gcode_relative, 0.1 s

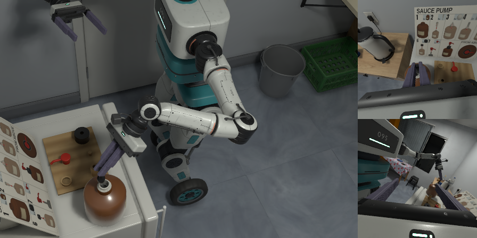R 415 -40 273, -41 91 -7, 86 41 30, 128. L 494 533 247, 62 21 -76, 32 -95 0, 11. Base. Camera 611 1289 1522, -26 -55 -79, -95 30 10

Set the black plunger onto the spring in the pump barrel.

T2 G91 G1 X-1.6 Y2.6 Z-3.7 A0.0 B0.0 C0.0 S9.1
